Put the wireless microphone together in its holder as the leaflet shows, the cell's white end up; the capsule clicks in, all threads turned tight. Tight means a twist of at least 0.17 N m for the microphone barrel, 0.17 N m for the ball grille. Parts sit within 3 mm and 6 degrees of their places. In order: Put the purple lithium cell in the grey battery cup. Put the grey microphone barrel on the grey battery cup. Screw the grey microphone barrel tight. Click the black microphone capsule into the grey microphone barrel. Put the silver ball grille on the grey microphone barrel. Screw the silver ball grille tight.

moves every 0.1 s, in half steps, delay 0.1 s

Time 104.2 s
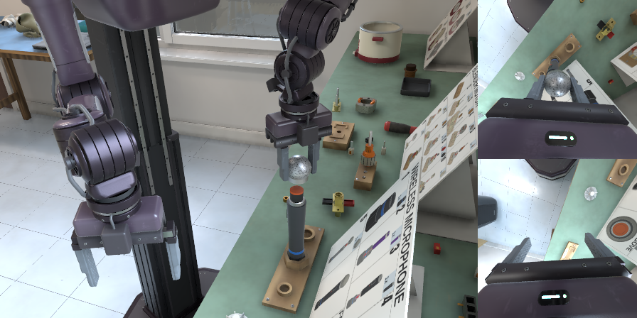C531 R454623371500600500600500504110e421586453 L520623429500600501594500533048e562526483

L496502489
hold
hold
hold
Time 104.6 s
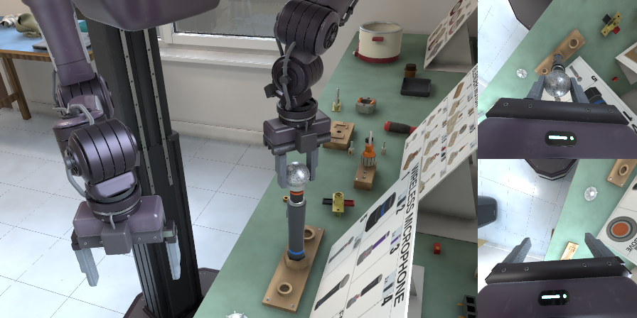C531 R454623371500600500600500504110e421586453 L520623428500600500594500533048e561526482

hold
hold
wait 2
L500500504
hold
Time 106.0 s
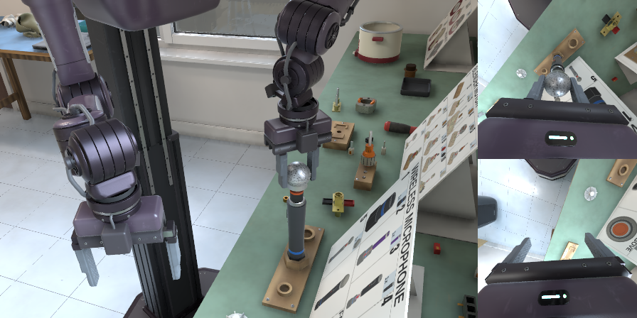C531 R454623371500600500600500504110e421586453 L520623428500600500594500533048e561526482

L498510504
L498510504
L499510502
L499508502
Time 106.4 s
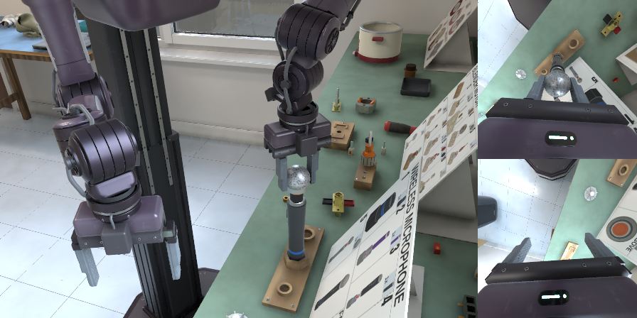C531 R454623371500600500600500504110e421586453 L520626428500600500594500533048e561528482

L499508502
L499510502
L498510504
L498510504
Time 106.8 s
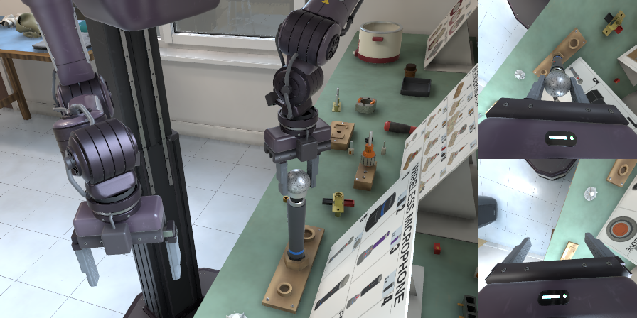C531 R454623371500600500600500504110e421586453 L520629428500600500594500533048e561529482

L499510502
L499510502
L499510502
L499510502
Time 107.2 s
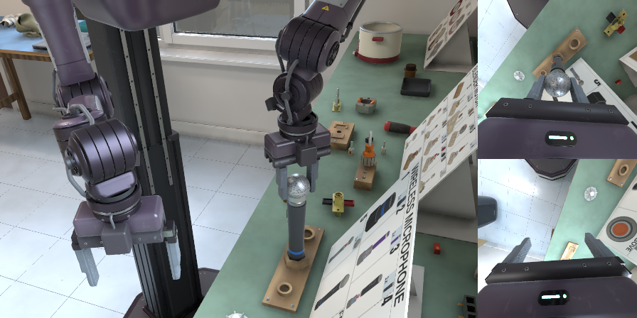C531 R454623371500600500600500504110e421586453 L520631428500600500594500533048e560531481

L499510502
L499510502
L498510504
L500498504
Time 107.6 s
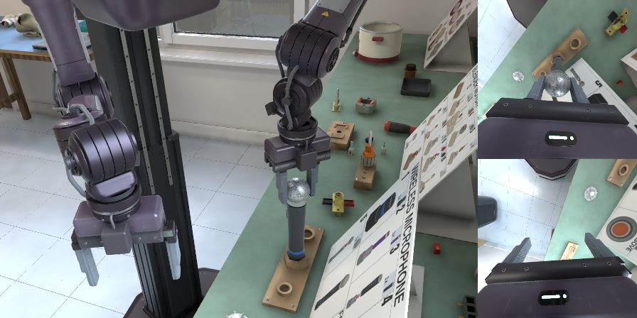C531 R454623371500600500600500504110e421586453 L520632428500600500594500533048e559531481

hold
L500498500
hold
hold
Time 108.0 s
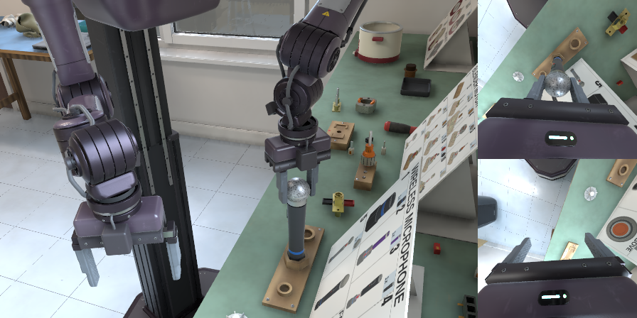C531 R455623371500600500600500504110e421586453 L520632428500600500594500533048e560531481

hold
L498498504500528500500
L499500502500558500500
L499500502500584500500
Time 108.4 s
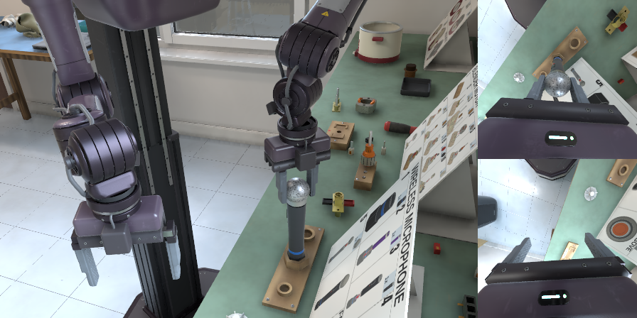C531 R454623371500600500600500504110e421586453 L520632428500600500598500519048e560530481

L499500502500600500500e494468480
L499500502500608500500
L499500502500610500500
L498500504498610499500e491466481
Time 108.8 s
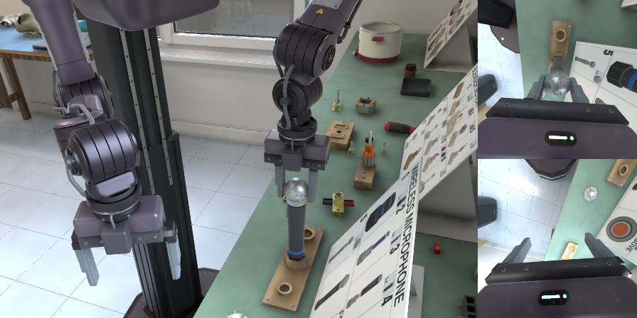C531 R454623371500600500600500504110e421586453 L520632428500600501584500446048e558523477

L498500504497608501500
L499500502500608500500
L499500502500610500500e490482487
L499500502500610500500e497496497
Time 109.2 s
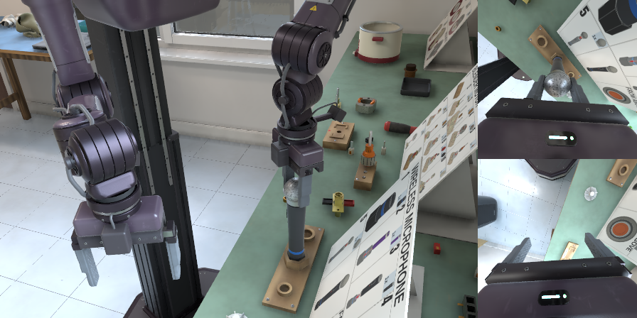C531 R454623371500600500600500504110e421586453 L520632428500600501507501400048e556517473

L499500502498610499500
L501500503497608501500e500500500
L501500503499610502500e503508503
L499500502499610502500e500504500
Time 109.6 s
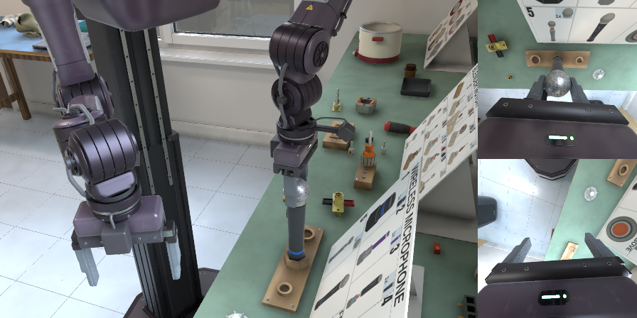C531 R454623371500600500600500504110e421586453 L520633428500600500439500421048e556516473

L498500504498610499500e500502500
L498500504498610499500e502506505
L499500502499610502500e500502500
L501500503499610502500e498498499
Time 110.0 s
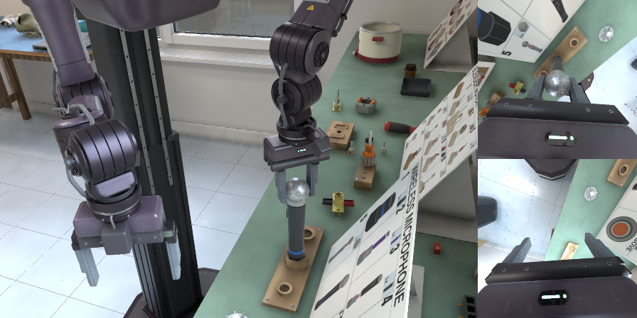C531 R454623371500600500600500504110e421586453 L520633428500600500400500493048e556516473

L499500502500610500500e500502500
L499500502500608500500e500506500
L501500503500610500500e500500500
L501500503500610500500e497500497
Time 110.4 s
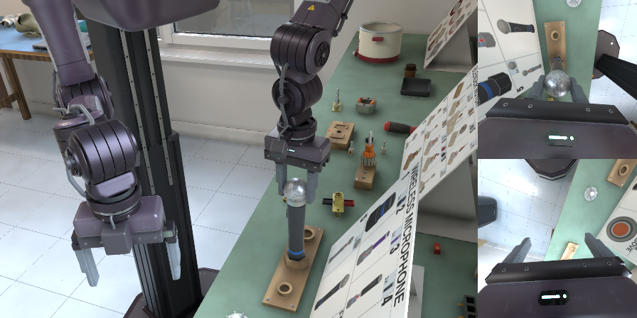C531 R454623371500600500600500504110e421587453 L520633428500600500427500569048e557516473

L499500502500606500500e498504499
L499500502500590500500e498504499
L499500502500570500500
L499500502500540500500
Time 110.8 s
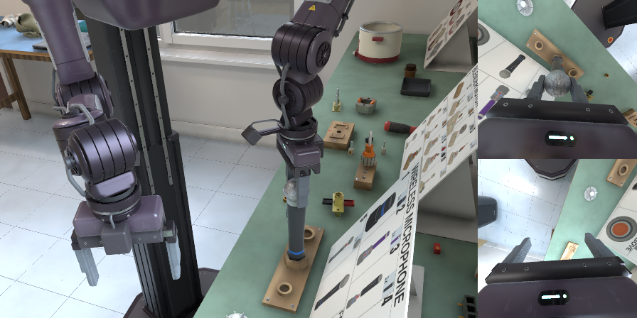C531 R454623371500600500600500504110e421586453 L520633428500600500492500600048e556516473

hold
L499500502500502500500
hold
L501500503500500500510
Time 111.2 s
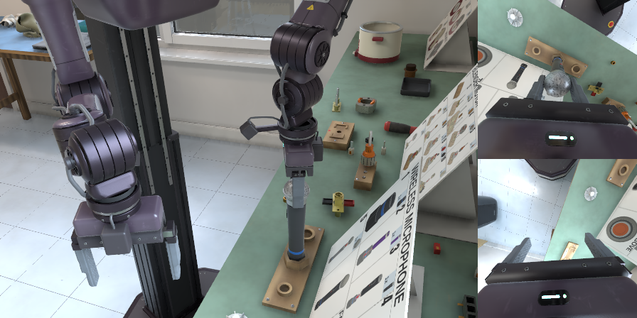C531 R454623371500600500600500504110e421586453 L520633428500600500504500600048e556515472

hold
hold
hold
hold
hold
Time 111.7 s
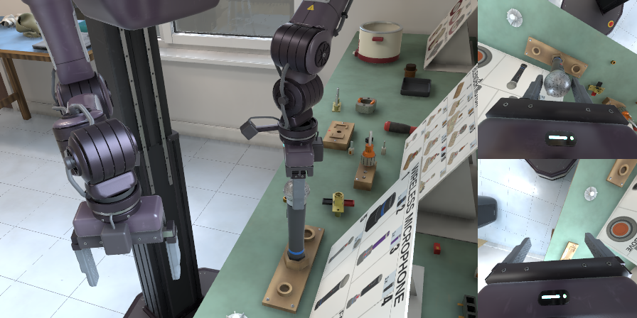C531 R454623371500600500600500504110e421586453 L520633428500600500504500600058e556515472

L499498502500494500500
L499498502500472500500
L499498502500446500500
L498500504500420500500
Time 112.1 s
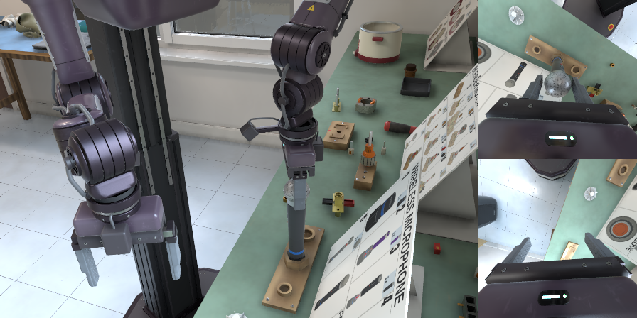C531 R454623371500600500600500504110e421586453 L520633428500600500483500598058e557517474

L498500504500400500500
L501498503500394500500
L501498503500394500500
L498500504500392500500
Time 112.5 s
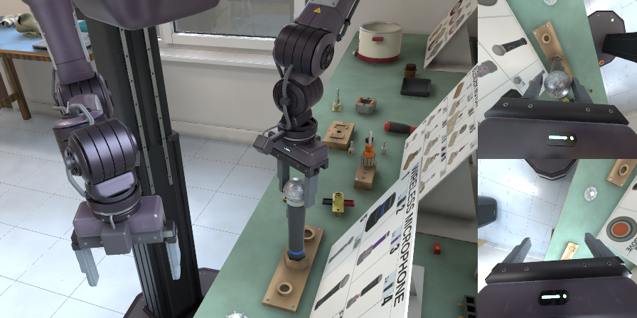C531 R454623371500600500600500504110e421586453 L520633428499600500425499566058e559525478

L499500502501392498500
L499498502501392498500
L497498501498394499500
L499500502498394499500
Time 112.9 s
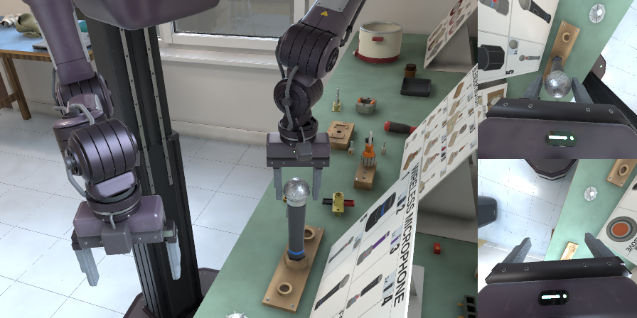C531 R454623371500600500600500504110e421586453 L520633428500600500402500479058e560532482

L498500504500394500500
L498498504500392500500e499522508
L499498502500392500500
L499498502500392500500e497510501
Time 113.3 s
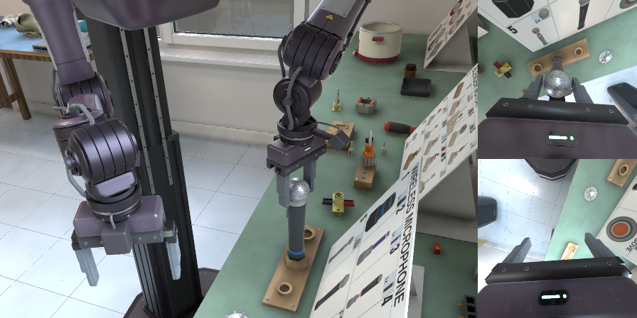C531 R454623371500600500600500504110e421586453 L520633428500600500440500420058e560538485

L499500502500392500500
L499498502500394500500e498496495
L498500504502392501500
L499498502500392500500e498498495
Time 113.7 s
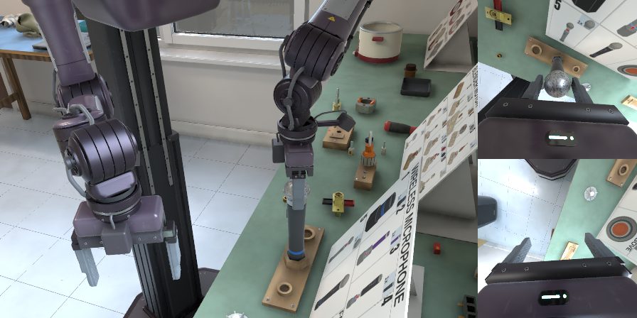C531 R454623371500600500600500504110e421586453 L520632428500600500517500401058e559539485

L500500504500392500500e500496496
L499496502500394500500e498494495
L499498502500396500500e496502498
L499500502500410500500e498498495
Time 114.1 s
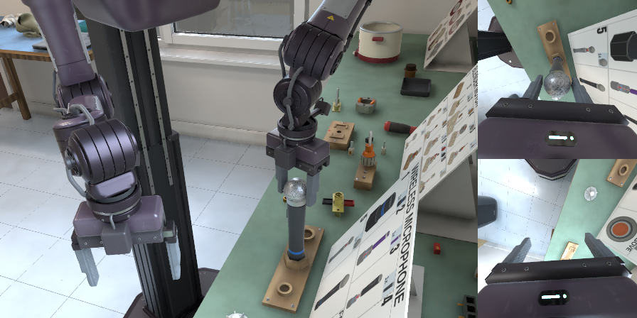C531 R454623371500600500600500504110e421586453 L520632428500600500584500445058e559538485

L498500504500432500500
L499498502500462500500
hold
hold
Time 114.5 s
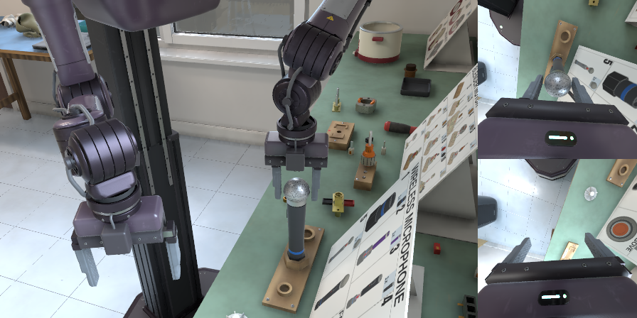C531 R454623371500600500600500504110e421586453 L520633428500600500599500485058e559538485

L499498502500500500483
hold
hold
hold
hold
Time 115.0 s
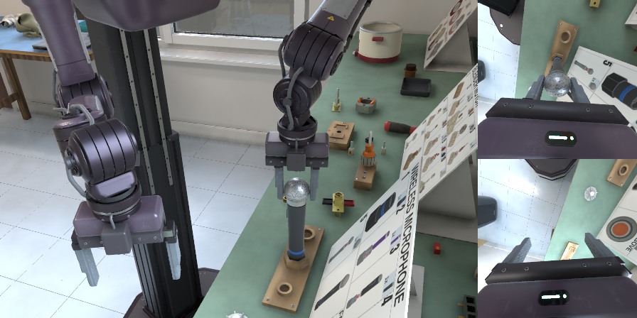C531 R454623371500600500600500504110e421586453 L520633428500600500599500485049e559538485

hold
hold
L499498502500500500490
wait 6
L498498504500526500500
L498498504500554500500e502480490
L499498502500578500500
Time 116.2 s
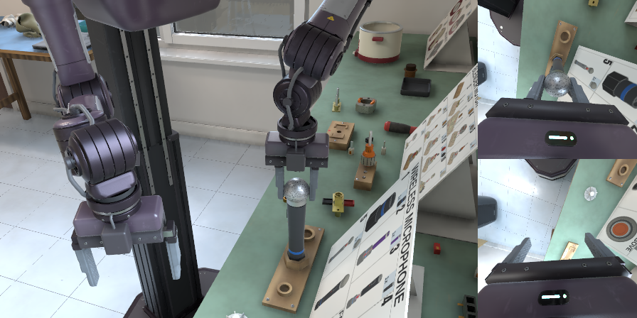C531 R454623371500600500600500504110e421586453 L520633428500600500596500471049e559537484

L499498502500594500500
L499498502500600500500
L499498502500600500500e498470484
L499498502500602500500
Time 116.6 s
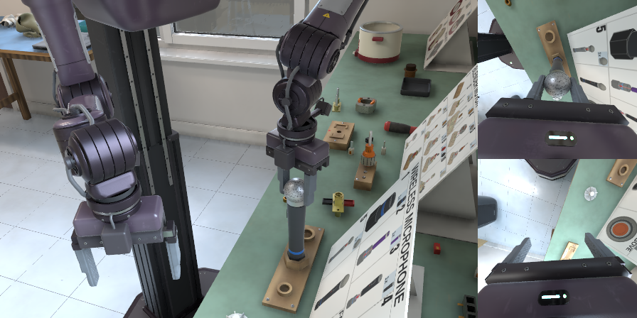C531 R454623371500600500600500504110e421586453 L520633428500600500555500416049e560531481

L501498503500602500500
L501498503499600502500e498470486
L499498502500602500500
L499498502498602499500
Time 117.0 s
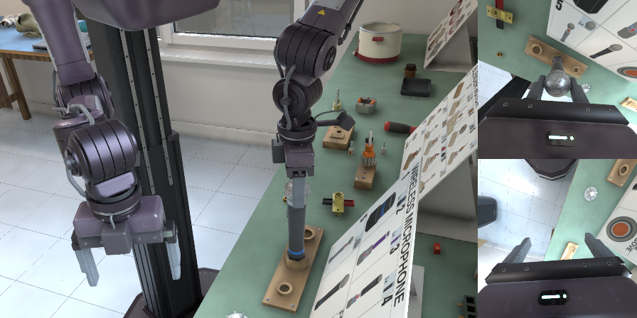C531 R454623371500600500600500504110e421586453 L520633428500600501480500402049e559524477

L499498502498600499500e492468483
L499498502500600500500
L499498502500602500500
L499498502499602502500e492482488
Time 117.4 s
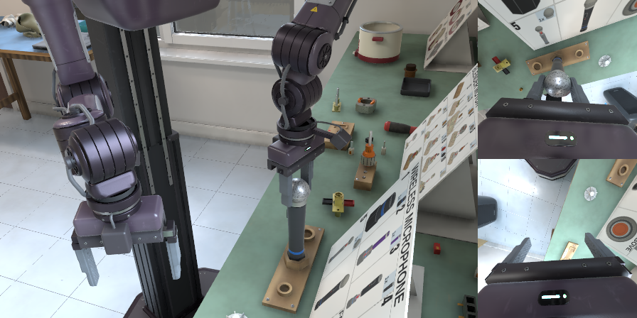C531 R454623371500600500600500504110e421586453 L520633428500600500418500443049e557518474

L499498502499600502500e496490494
L499498502499600502500e500498500
L499498502500602500500e498502499
L499498502500602500500e499502502
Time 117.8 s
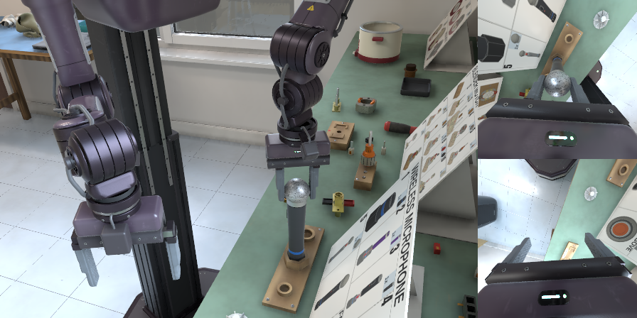C531 R454623371500600500600500504110e421586453 L520633428500600500401500517049e556516473

L498500504499602502500e503502503
L498500504499602502500e503502503
L498498504500600500500e497496497
L499498502500600500500e497500497
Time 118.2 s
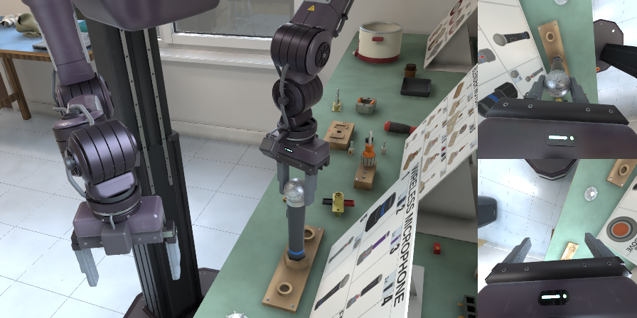C531 R454623371500600500600500504110e421586453 L520633428500600500441500581049e556516473

L499498502500600500500
L499498502500586500500
L499498502500564500500
L499498502500536500500
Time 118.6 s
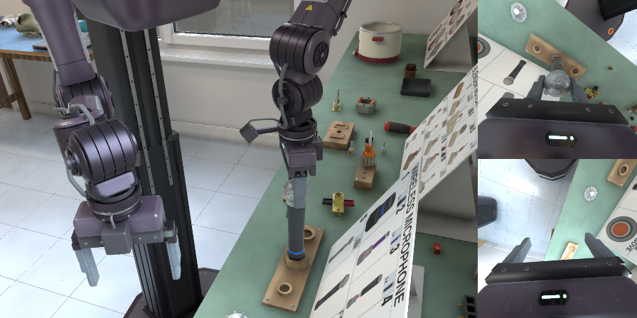C531 R454623371500600500600500504110e421586453 L520633428500600500506500600049e554513471

hold
hold
L501498503500500500510
hold
hold
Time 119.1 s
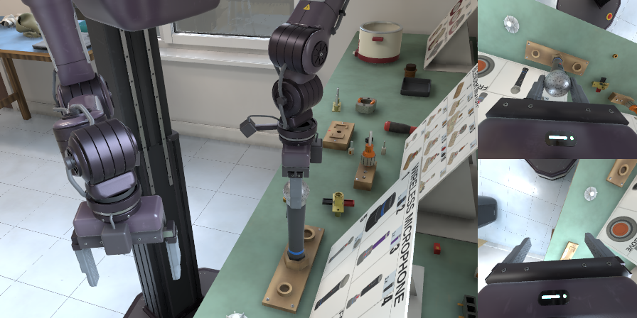C531 R454623371500600500600500504110e421586453 L520633428500600501516499599049e554512470

hold
L498500504498496499500
L498500504498472499500
L498500504500444500500
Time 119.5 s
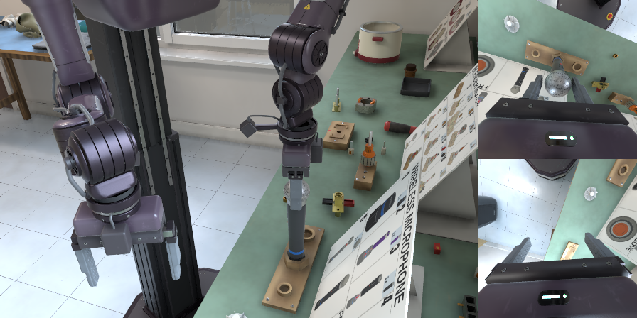C531 R454623371500600500600500504110e421586453 L520633428500600500512500599059e555513471

L501498503500418500500
L501498503500400500500
L501500503500392500500
L499500502500390500500
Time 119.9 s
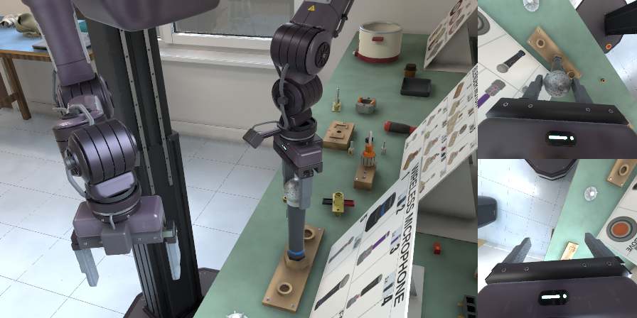C531 R454623371500600500600500504110e421586453 L520633428500600500449500586059e558520475

L499498502500390500500
L499498502500390500500
L499500502500392500500
L501500503501392498500
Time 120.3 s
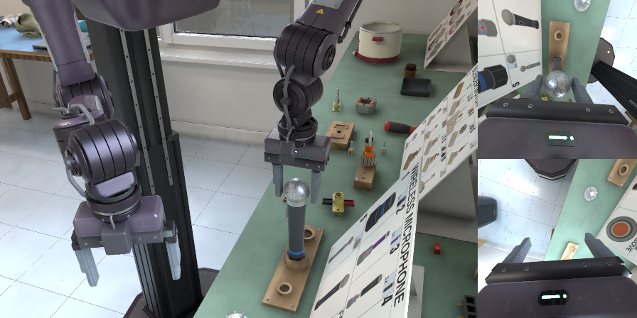C531 R454623371500600500600500504110e421586453 L520633428499600500400499509059e560528480

L498500504501390498500
L498500504498390499500
L499498502498392499500
L499498502500392500500
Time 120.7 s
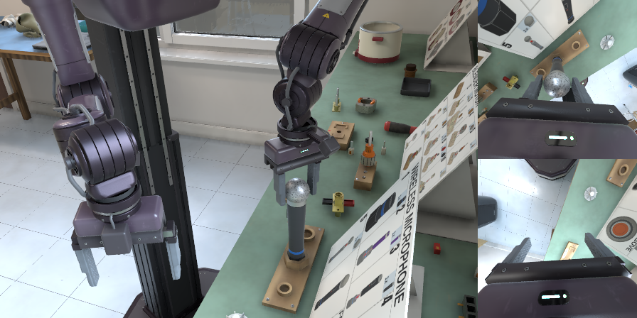C531 R454623371500600500600500504110e421586453 L520633428500600500420500440059e560535484

L499500502500390500500e496524509
L499500502500390500500e496510500
L499498502500392500500e498502499
L498498504500392500500e500494496
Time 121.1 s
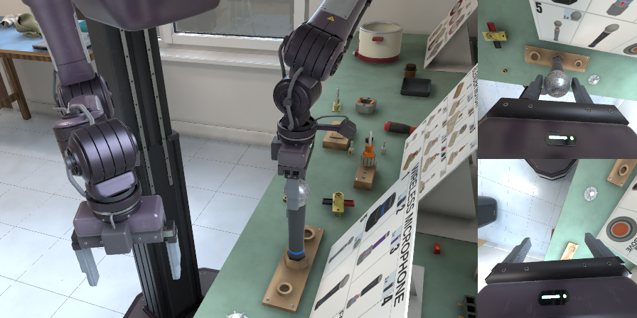C531 R454623371500600500600500504110e421586453 L520633428500600500490500400059e559538485

L498498504500392500500
L499498502500390500500e497500497
L501500503502390501500
L499498502500394500500e498498495
